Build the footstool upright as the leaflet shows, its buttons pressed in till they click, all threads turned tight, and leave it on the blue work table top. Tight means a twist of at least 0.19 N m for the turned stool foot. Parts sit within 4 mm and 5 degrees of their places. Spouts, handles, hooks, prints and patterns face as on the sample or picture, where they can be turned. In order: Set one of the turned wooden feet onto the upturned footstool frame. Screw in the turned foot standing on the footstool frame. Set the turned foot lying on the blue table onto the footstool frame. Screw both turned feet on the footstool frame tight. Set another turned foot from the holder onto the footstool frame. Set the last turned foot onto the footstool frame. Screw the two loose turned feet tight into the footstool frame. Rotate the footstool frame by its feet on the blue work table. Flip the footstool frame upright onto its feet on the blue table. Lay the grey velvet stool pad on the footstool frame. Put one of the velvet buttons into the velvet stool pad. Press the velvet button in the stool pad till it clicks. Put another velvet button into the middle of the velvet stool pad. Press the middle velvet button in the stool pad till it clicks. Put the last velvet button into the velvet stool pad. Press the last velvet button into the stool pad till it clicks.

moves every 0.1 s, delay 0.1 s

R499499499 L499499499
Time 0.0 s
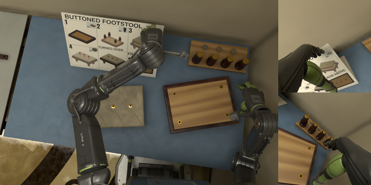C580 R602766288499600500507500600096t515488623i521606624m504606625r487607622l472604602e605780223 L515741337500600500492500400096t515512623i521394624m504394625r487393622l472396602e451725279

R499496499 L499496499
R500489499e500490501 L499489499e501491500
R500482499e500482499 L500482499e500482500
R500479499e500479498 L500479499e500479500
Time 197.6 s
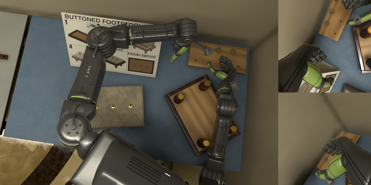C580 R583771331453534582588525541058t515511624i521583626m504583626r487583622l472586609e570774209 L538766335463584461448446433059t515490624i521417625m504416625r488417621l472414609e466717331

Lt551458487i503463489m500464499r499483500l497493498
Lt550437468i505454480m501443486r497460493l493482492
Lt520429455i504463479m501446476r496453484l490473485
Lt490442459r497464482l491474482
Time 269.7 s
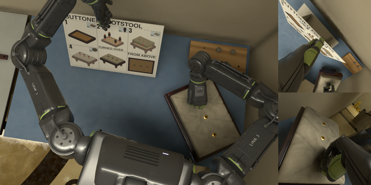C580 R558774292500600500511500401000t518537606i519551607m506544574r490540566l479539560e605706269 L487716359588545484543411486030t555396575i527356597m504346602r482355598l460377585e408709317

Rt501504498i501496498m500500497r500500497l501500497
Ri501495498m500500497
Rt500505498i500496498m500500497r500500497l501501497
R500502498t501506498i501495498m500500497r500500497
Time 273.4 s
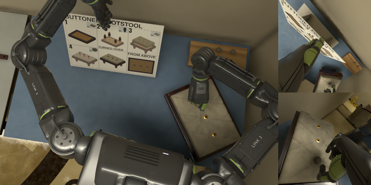C580 R558765293502600501501501400022t516521606i517573608m507543575r490541565l479539559e607702268 L487716359588545484543411486030t555396575i527356597m504346602r482355598l460377585e408709317

R500499506502519496500e502497499
R500500506503519495500e501496499
R500500507503518495500e501498499
R500500507503518496500e501500499
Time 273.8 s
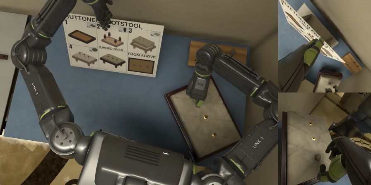C580 R558764296509600503474505404022t516521606i517572608m507543575r490540566l479539559e607701267 L487716359588545484543411486030t555396575i527356597m504346602r482355598l460377585e408709317

R500500507503518496500e502500498
R500500506503518496500e502499498
R500500506503518496500e501499499
R500500507503518495500e501499499
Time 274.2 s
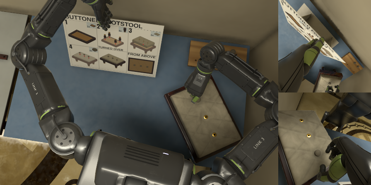C580 R559764300516599503449511415022t516521606i517572608m507543575r490540566l479539559e608700266 L487716359588545484543411486030t555396575i527356597m504346602r482355598l460377585e408709317

R500501507503519495500e500498500
R500500507503519496500
R500500506503518496500
R500500506502518496500
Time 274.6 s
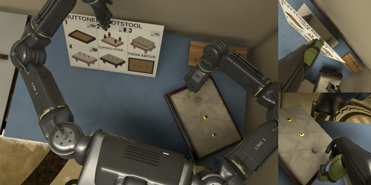C580 R559765303523597501429518432022t516521606i517572608m507543575r490540566l479539559e609699266 L487716359588545484543411486030t555396575i527356597m504346602r482355598l460377585e408709317

R500500507502518496500
R500500507503518496500
R500500507503518495500e501494498
R500500507503519495500
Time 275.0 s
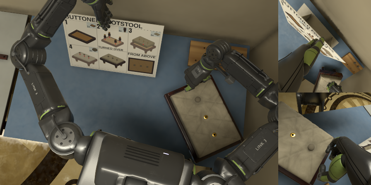C580 R559765306529596497414524455022t516521606i517572608m507543575r490540566l479539559e610699265 L487716359588545484543411486030t555396575i527356597m504346602r482355598l460377585e408709317

R500500507503518495500
R500499507503518496500
R500501507503518496500
R501501507503518496500
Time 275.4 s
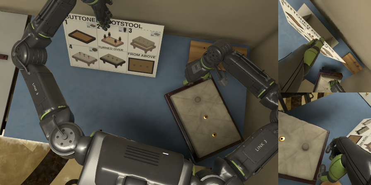C580 R559765310534594492407532480022t516521606i517572608m507543575r490540566l479539559e610697264 L487716359588545484543411486030t555396575i527356597m504346602r482355598l460377585e408710317

R501500507503518495500
R500500507502519495500e498493502
R500500507502519496500e497492503
R501500508503518496500
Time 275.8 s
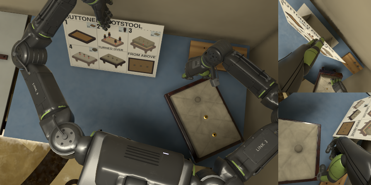C580 R559766313537592485408538507022t516521606i517572608m507543575r490540566l479539559e610695264 L487716359588545484543411486030t555396575i527356597m504346602r482355598l460377585e408709317

R501501507503518495500
R501500507503518495500
R502501508503518496500
R504502509504519497500
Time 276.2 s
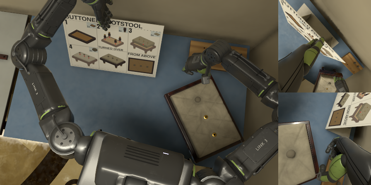C580 R559766317537590478416543533022t516521606i517572608m507543575r490540566l479539559e609693265 L487716359588545484543411486030t555396575i527356597m504346602r482355598l460377585e408709317

R506504509504519497500
R508505509504518498500e499498501
R510507510505518498500e500499500
R512508510505518498500e501501499
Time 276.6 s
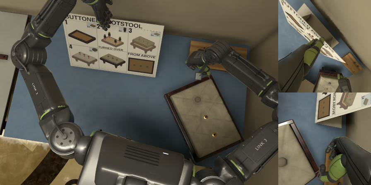C580 R561768321534590472430543557022t516521606i517572608m507543575r490540566l479539559e609692265 L487716359588545484543411486030t555396575i527356597m504346602r482355598l460377585e408709317

R512509510505518499500e501502499
R512509511506519499500
R512509511506519499500
R512509510505518499500
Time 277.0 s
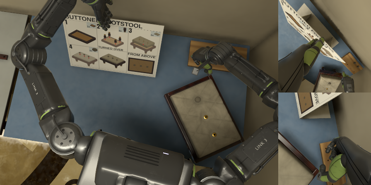C580 R566772326527592471450539577022t516521606i517572608m507543575r490540566l479539559e609692265 L487716359588545484543411486030t555396575i527356597m504346602r482355598l460377585e408709317

R512509510505518499500
R512509511506518499500
R512508511506518499500
R512508510505518499500e496502505
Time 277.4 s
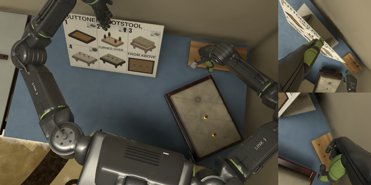C580 R571776331520594471473533590022t516521606i517572608m507543575r490540566l479539559e609694265 L487716359588545484543411486030t555396575i527356597m504346602r482355598l460377585e408709317

R511509510505518498500
R511508511506519498500
R511509510506519499500
R512508510505518499500
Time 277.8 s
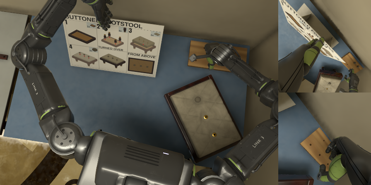C580 R575781336514595473500527596022t516521606i517572608m507543575r490540566l479539559e608695266 L487716359588545484543411486030t555396575i527356597m504346602r482355598l460377585e408709317

R512508510505518499500
R512509510505518499500
R512509510506518499500
R512508510506518498500e491508510
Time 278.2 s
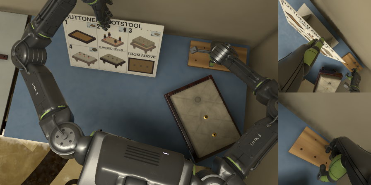C580 R580785342508597477526520594022t516521606i517572608m507543575r490540566l479539559e606699268 L487716359588545484543411486030t555396575i527356597m504346602r482355598l460377585e408709317

R512508510505519498500e489506510
R511509510505519499500
R511509510506518499500
R512508510506518498500
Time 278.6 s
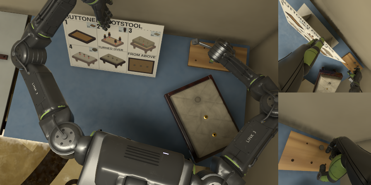C580 R585789347503599483552513585022t516521606i517572608m507543575r490540566l479539559e603702272 L487716359588545484543411486030t555396575i527356597m504346602r482355598l460377585e408709317

R512508510505518499500
R511508510505518499500
R511508510506519499500
R511508510506518498500
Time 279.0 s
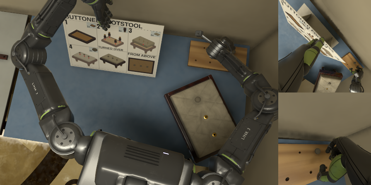C580 R590793352501599490573506568022t516521606i517572608m507543575r490540566l479539559e598708275 L487716359588545484543411486030t555396575i527356597m504346602r482355598l460377585e408709317

R511508510505518498500
R510508509504516499500
R508505507504512499500
R505503504503508499500
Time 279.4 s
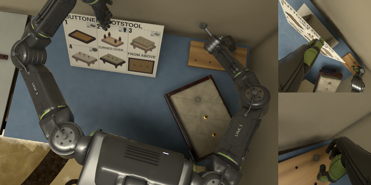C580 R594797357500600497588501547022t516521606i517572608m507543575r490540566l479539559e592714279 L487716359588545484543411486030t555396575i527356597m504346602r482355598l460377585e408709317

hold
R501499499
hold
hold
hold
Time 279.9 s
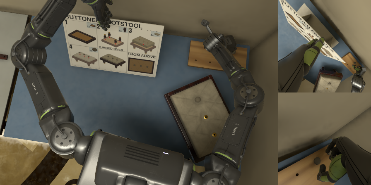C580 R595798358501600499591500541022t516521606i517572608m507543575r490540566l479539559e589716280 L487716359588545484543411486030t555396575i527356597m504346602r482355598l460377585e408709317

R501508499501501501500e493505504
R500518499
R499520499
R500516499
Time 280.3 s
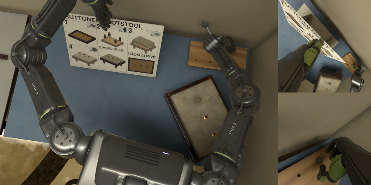C580 R595804358500600500592500540022t516521606i517572608m507543575r490540566l479539559e587718281 L487716359588545484543411486030t555396575i527356597m504346602r482355598l460377585e408709317

R501512499
R500510498
R500505498
hold
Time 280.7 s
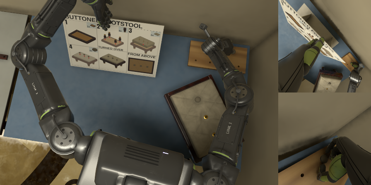C580 R595809358500600500592500540022t516521606i517572608m507543575r490540566l479539559e584723281 L487716359588545484543411486030t555396575i527356597m504346602r482355598l460377585e408709317

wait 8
R501500498
R501501498
Rt500505500i500495500
R500499499
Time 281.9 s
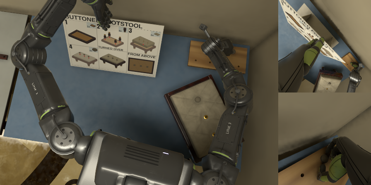C580 R596810358500600500592500540022t516521606i517572608m507543575r490540566l479539559e584724281 L487716359588545484543411486030t555396575i527356597m504346602r482355598l460377585e408709317

Rt501504500i501495500
Rt501502500i501495500
Ri501495500
Rt499497500i500495500
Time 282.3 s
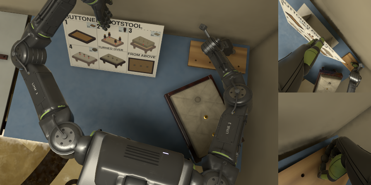C580 R596810359500600500592500540014t517526606i518566608m507543575r490540566l479539559e583724281 L487716359588545484543411486030t555396575i527356597m504346602r482355598l460377585e408709317

Rt499496500i500498500
Rt500501499i500498499m500500499
Rt501506498i501496497m500500497r500500498l500500498
Rt501509497i501493496r500500497l501500497
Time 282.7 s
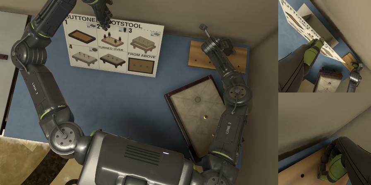C580 R596810359500600500592500540015t517524606i518564608m507543574r490540566l479539559e583724281 L487716359588545484543411486030t555396575i527356597m504346602r482355598l460377585e408709317

Rm500500497r500500497
Rt500507498i501492497m500500497r500500497l501501497
R500500498m500500497r500500497
Rm500500497l500500498
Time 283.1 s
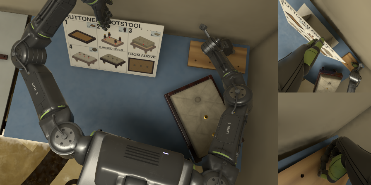C580 R595810359500600500592500540010t518528606i518563608m507543571r490540563l479539556e583724281 L487716359588545484543411486030t555396575i527356597m504346602r482355598l460377585e408709317

Rm500500497r500500497l500500498
hold
Rm500500497r500501497l500501498
hold
hold
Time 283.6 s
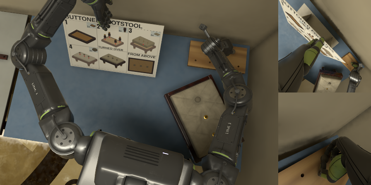C580 R595810359500600500592500540010t518529606i518564608m507543566r490540559l479540553e583724281 L487716359588545484543411486030t555396575i527356597m504346602r482355598l460377585e408709317

Rm500501498r500501499l500501499
hold
hold
Rm500501499r499501499l500501499
hold
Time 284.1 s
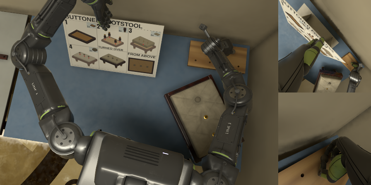C580 R595810359500600500592500540010t518529606i517564608m507544563r490542557l478541552e583724281 L487716359588545484543411486030t555396575i527356597m504346602r482355598l460377585e408709317

hold
R500494498
R500486498
R500482498500499500500t500504498r500501499
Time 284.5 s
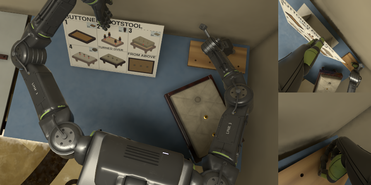C580 R595808358500600500592500540010t517529606i518564608m507545563r490542556l478542551e584723281 L487716359588545484543411486030t555396575i527356597m504346602r482355598l460377585e408709317

R499482497500497500500t499501499i501494497
R497484495500492500500t499500499i501495497m500500501r500501500l501499501
R495487493499488500500r500500501
R493489492498484500500t500502499i501494498m500499502r500500502
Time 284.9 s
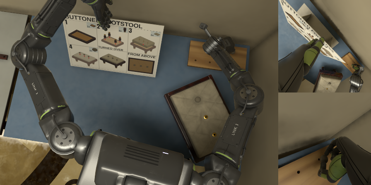C580 R594801358500600500588500547010t517528607i518562607m507545563r490543556l478542551e590717279 L487716359588545484543411486030t555396575i527356597m504346602r482355598l460377585e408709317

R491490492498482500500t500503499
R491490492498482500500e513486493
R491490492498481500500e513486492
R491490492498481500500e512487492
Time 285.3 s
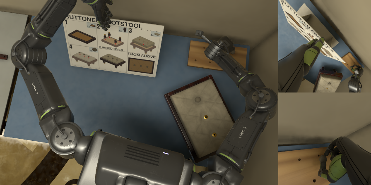C580 R591797355502600497573501569009t517529607i518562608m507544565r490543558l479541552e597711276 L487716359588545484543411486030t555396575i527356597m504346602r482355598l460377585e408709317

R491490491498482500500
R491489492498482500500
R490491492498481500500
R490490492498481500500
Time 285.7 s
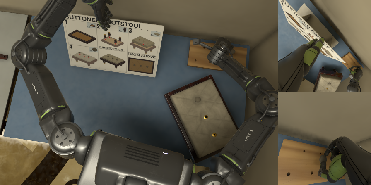C580 R587793352504600495551502586009t517529607i518562608m507544565r490543558l479541552e602706272 L487716359588545484543411486030t555396575i527356597m504346602r482355598l460377585e408709317

R490490491498481500500
R491490492498482500500
R491490492498482500500e505489496
R491490491498481500500
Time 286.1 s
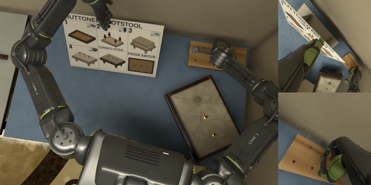C580 R583789348507600494525504597009t517529607i518562608m507544565r490543558l479541552e606702268 L487716359588545484543411486030t555396575i527356597m504346602r482355598l460377585e408709317

R490490492498481500500e506494493
R490490491497481500500e507499492
R490489492498481500500
R491489492498482500500
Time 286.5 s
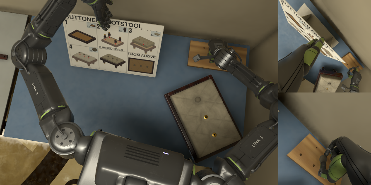C580 R578785345509599493497507600009t517529607i518562608m507544565r490543558l479541552e609699265 L487716359588545484543411486030t555396575i527356597m504346602r482355598l460377585e408709317

R491491491498482500500
R490490492498481500500
R490490492498481500500
R491490491498481500500
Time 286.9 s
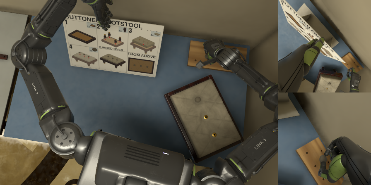C580 R575781342512599493470510595009t517529607i518562608m507544565r490543558l479541552e611696263 L487716359588545484543411486030t555396575i527356597m504346602r482355598l460377585e408709317

R491489491498481500500
R490489492498481499500t500503497i500496499l500500501
R490490492498481499500
R490491491498481500500
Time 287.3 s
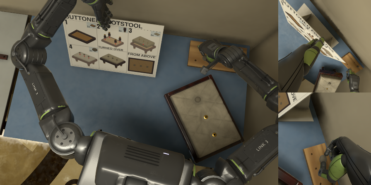C580 R571777339515599495445513583009t517529607i518562608m507544565r490543558l478541552e612695262 L487716359588545484543411486030t555396575i527356597m504346602r482355598l460377585e408709317

R491490491498481500500
R491489492498481500500
R491490492498481500500e497501504
R491490491498481500500
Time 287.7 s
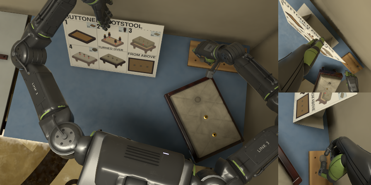C580 R567773336517599496425515564008t517530606i518563609m507544565r490543558l478541553e613696261 L487716359588545484543411486030t555396575i527356597m504346602r482355598l460377585e408709317

R490489491498481499500
R491489492498481499500
R492491491498481500500
R494493489498481501500
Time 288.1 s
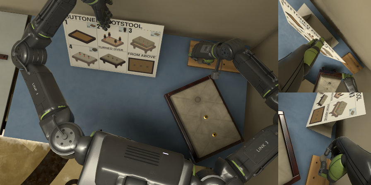C580 R563769333519598499410518540008t517530606i518563609m507544565r490543558l478541553e612696262 L487716359588545484543411486030t555396575i527356597m504346602r482355598l460377585e408709317

R496494488498481500500
R498495487498481500500t500501499i501495497r500499500
R499497485498481501500e498501503
R501498483498481501500
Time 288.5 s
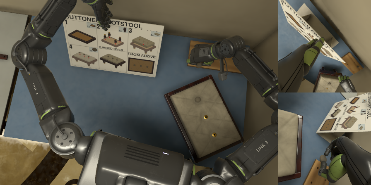C580 R561767328519598502402518512008t517530606i518563609m507544565r490542558l478541553e611698263 L487716359588545484543411486030t555396575i527356597m504346602r482355598l460377585e408709317

R502498484498482501500
R502499483497482501500
R502498483498481501500
R502498484498481501500
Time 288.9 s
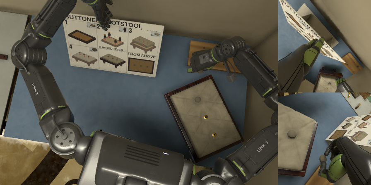C580 R562767321517598504403517484009t517530606i518562609m507544565r490542558l478541553e612699262 L487716359588545484543411486030t555396575i527356597m504346602r482355598l460377585e408709317

R502499484498482500500
R502499484498482500500
R502499483498481501500e498498502
R502498483497481501500
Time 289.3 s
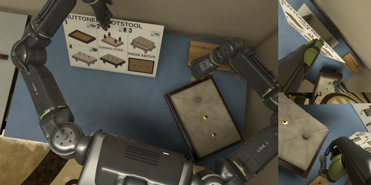C580 R562767315515599506411516458009t517530606i518562609m507544565r490542558l478541553e612700262 L487716359588545484543411486030t555396575i527356597m504346602r482355598l460377585e408709317

R501498484497482501500
R502498484498482501500
R502499484498481501500
R502498484498481501500
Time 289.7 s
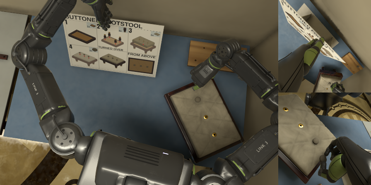C580 R563766308512599507426514434009t517530606i518562609m507544565r490542558l478541553e612700262 L487716359588545484543411486030t555396575i527356597m504346602r482355598l460377585e408710317

R502498484498481501500
R502498484498482500500e499497501
R502499484498482500500e499496501
R502499484498481501500e497495504
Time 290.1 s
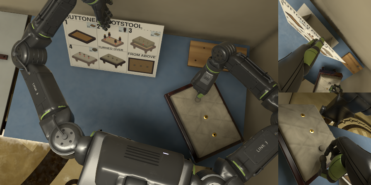C580 R564766302510599507447511416009t517530606i518562609m507544565r490542558l478541553e612700262 L487716359588545484543411486030t555396575i527356597m504346602r482355598l460377585e408710317

R502499484498481501500e499494501
R501498484498482501500e498494502
R502499483497482500500
R502497484498481501500
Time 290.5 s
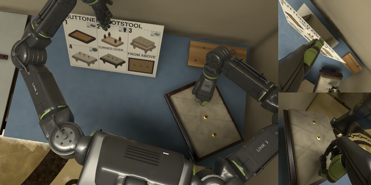C580 R565766295507600507472508404009t517530606i518562609m507544565r490542558l478541553e611697263 L487716359588545484543411486030t555396575i527356597m504346602r482355598l460377585e408709317

R502498484498481501500
R502499484498481501500
R502499484498482501500
R502499484498482501500
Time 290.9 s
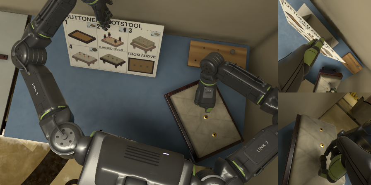C580 R565766289504600506500506400009t517530606i518562609m507544565r490542558l478541553e611697262 L487716359588545484543411486030t555396575i527356597m504346602r482355598l460377585e408709317

R502499484498481500500e498496502
R502498484498481500500
R501498484498482501500
R501499484498482501500t499501499i501495497
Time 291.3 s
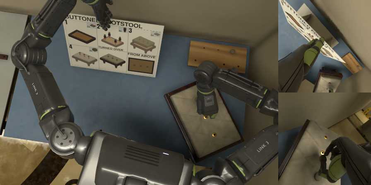C580 R566766282502600504528503404009t517530606i518562609m507544565r490542558l478541553e612696262 L487716359588545484543411486030t555396575i527356597m504346602r482355598l460377585e408709317

R502499485498483501500e497494502
R501499490498489500500e497492503
hold
hold
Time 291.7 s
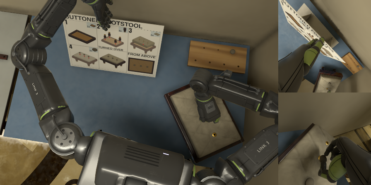C580 R566766277501600502547501412009t517529607i518562608m507544565r490542558l478541553e611694262 L487716359588545484543411486030t555396575i527356597m504346602r482355598l460377585e408709317

hold
hold
hold
R501499493500493501500t500503498i501495498
R502499488499486501500r500501499l500500499
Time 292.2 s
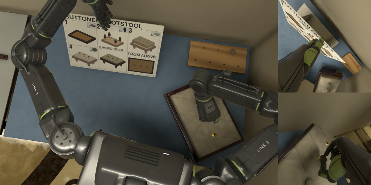C580 R566766278501600501546501411009t517529607i518562608m507544565r490542558l478541553e611694263 L487716359588545484543411486030t555396575i527356597m504346602r482355598l460377585e408709317

R502498488499486501500m500501499
R501498491499489500500i501494497
R500499494r500500499
Rm500500499
